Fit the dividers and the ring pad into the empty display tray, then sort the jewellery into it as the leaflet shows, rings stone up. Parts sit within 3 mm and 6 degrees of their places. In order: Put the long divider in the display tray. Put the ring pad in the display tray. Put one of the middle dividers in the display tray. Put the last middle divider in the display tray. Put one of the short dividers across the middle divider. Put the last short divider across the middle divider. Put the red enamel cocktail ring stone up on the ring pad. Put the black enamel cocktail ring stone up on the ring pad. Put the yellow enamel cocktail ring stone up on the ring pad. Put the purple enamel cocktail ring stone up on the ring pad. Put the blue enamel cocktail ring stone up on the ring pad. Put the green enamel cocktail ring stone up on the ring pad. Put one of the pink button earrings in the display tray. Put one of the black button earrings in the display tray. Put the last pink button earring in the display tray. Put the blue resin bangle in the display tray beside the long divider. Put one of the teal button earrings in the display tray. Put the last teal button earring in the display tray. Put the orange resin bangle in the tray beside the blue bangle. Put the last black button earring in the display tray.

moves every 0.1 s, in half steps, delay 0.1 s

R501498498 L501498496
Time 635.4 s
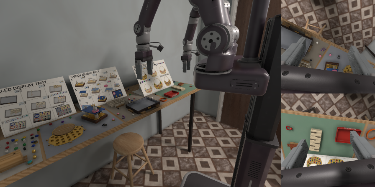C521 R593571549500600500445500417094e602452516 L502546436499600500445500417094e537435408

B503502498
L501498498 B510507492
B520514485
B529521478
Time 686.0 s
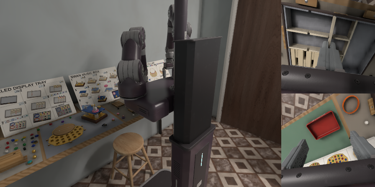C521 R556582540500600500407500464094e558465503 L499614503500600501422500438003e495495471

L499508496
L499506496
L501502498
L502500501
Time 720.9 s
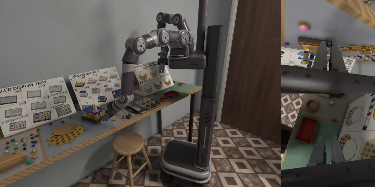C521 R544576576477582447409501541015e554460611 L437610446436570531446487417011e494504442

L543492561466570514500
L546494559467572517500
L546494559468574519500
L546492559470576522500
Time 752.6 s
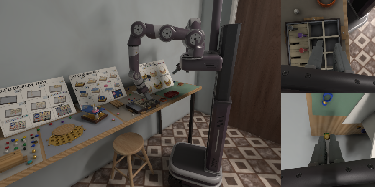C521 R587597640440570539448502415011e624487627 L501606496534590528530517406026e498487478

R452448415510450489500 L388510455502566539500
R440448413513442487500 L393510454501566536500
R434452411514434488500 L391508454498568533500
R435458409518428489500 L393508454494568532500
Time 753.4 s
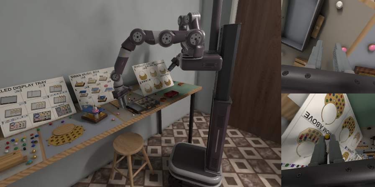C521 R563579604436577498537529412011e597465613 L456610477506600504432507427026e496500475

R448482422529424501500 L467528485494522511500
R448484422530422504500 L487526494498510506500
R450488422530422504500 L499516497
R450490422532422506500 L502504501
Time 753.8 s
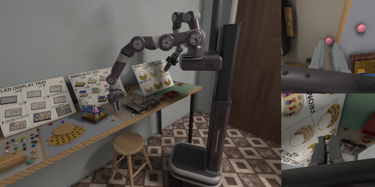C521 R552576588442579480576544453011e582460600 L449615474501600501421501438018e496508474

R447494424530422510500
R445496423530422512500
R444500421531422514500
R444502421532422517500
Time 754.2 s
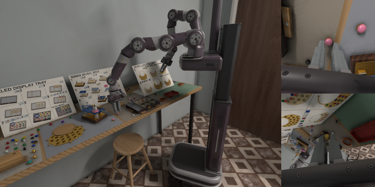C521 R540575571452582469584554512011e572459585 L449616474500600500422500438018e496507475

R441506417533420521500
R440510415530422523500
R436516412532424523500
R434520411532428525500
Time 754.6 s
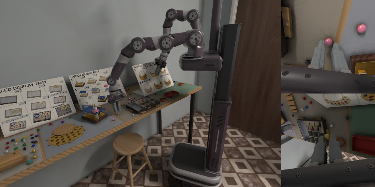C521 R527578554460584463552554567011e564462570 L449616474500600500422500438018e496507475

R434524413529430526500
R434526413529434528500
R435530416528438530500
R437536416528442530500
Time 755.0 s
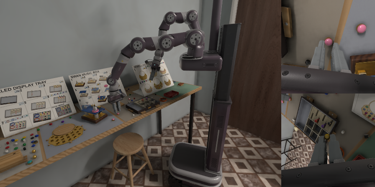C521 R513584535463585463502540591011e558471557 L449616474500600501422500438018e496507475

R436542418526446530500
R438546419524450529500
R439552423522454528500
R445556429520460528500
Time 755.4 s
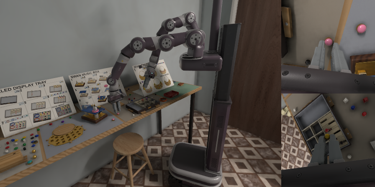C521 R499594518461585464459519589011e553486545 L449616474500600501422500438018e496507475

R455558443517468525500
R468556458512476521500
R483544475506486513500
R495532490
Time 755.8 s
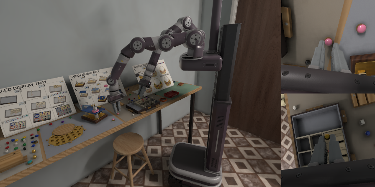C521 R490607507456583465439501579011e552503540 L449616474500600501422500438018e496507475

R499514497
R503504499499500502500
hold
hold
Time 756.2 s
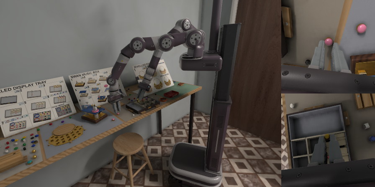C521 R489611506455582464438500579011e553506540 L449616474500600501422500438018e496507475

hold
hold
hold
R503496503 L505496504
hold
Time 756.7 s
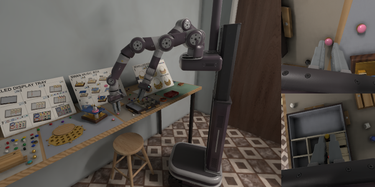C521 R489610506455582464438500578011e553505540 L449616474500600501422500438018e496507475

R504498501
hold
hold
R503498503
R505500504
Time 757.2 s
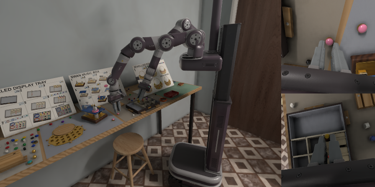C521 R489611507455582464438500578011e553506540 L449616475500600501422500438018e496507475

R507500504501500498500
R507502504
R505504504
R503504503
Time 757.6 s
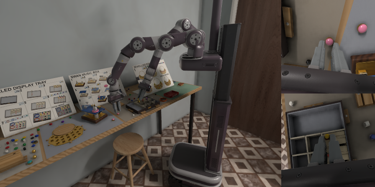C521 R490611507456583465438500578011e552506540 L449616475500600501422500438018e496507475

R501504503
R504506501
R504506501
R502504501
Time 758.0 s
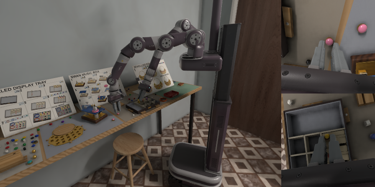C521 R490613507456583465438500578011e552507540 L449616475500600501422500438018e496507475

R502504501
R504504501
R504504501
R504504501
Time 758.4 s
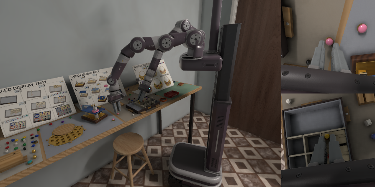C521 R490614507456583465438500578011e552508540 L449616475500600501422500438018e496507475

hold
hold
hold
R502498501502500501510
R502498501502500501504
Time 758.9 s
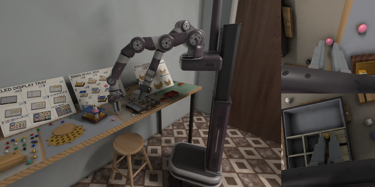C521 R490615507456583465438500578016e552509540 L449616475500600501422500438018e496507475

hold
hold
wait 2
R504482501
R507468504498502499500
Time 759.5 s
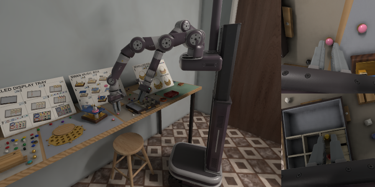C521 R490615507456583465438500578015e553508540 L449616475500600501422500438018e496507475

R518456516496510494500
R530448531496522488500
R548456552493538477500
R565470572489554469515
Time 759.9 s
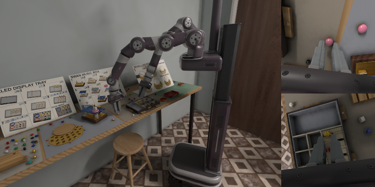C521 R494605512457584468448506585015e555495542 L449616475500600501422501438018e496507475

R574478583488562467500
R579482587488566467500
R579484587490570467500
R581482588491574470500
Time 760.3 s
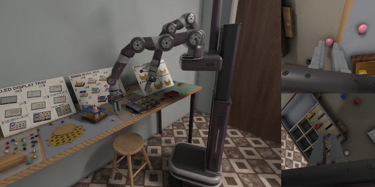C521 R509600529465591478495522598030e557482549 L449616475500600501422501438018e496507475

R579482587490574472500
R579482587492576474500
R577482586494580475500
R575482586493580477500
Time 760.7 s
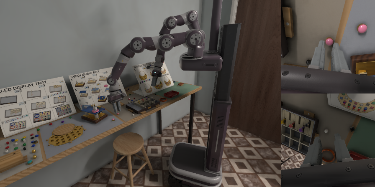C521 R525596548474596488551524583030e561473557 L449616475500600501422501438018e496507475

R573480585492582479500
R571480584494582481500
R570482582495584484500
R569484579495584484500
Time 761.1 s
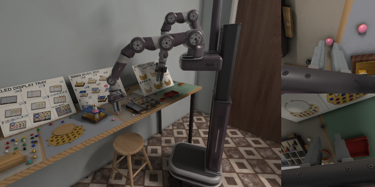C521 R540592565483598495591517537030e564466568 L449616475500600501422501438018e496507475

R567482579496584486500
R565484578496586488500
R562484575497586489500
R560486574497586491500
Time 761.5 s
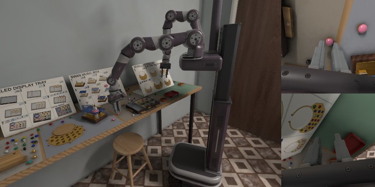C521 R553588582491600499596509475030e568461580 L449616475500600501422500438018e496507475

R560486572496586492500
R558486574498586493500
R555488575500586494500
R556490573499588496500
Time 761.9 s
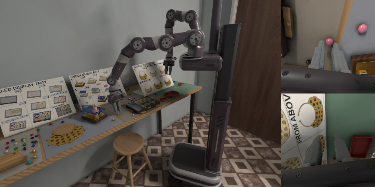C521 R565586597495600500563503422030e575458594 L449616475500600501422500438018e496507475

R555490575499588497500
R554492579501588498500
R553498581503586499500
R555500583502588501500
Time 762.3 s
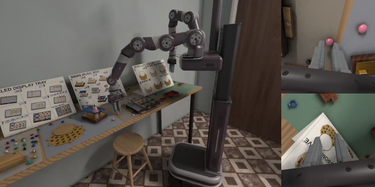C521 R577585612498600502503502400030e585458606 L449616475500600501422500438018e496507475

R554508585502588501500
R552520586501586503500
R548538583499584502500
R542554577499582502500
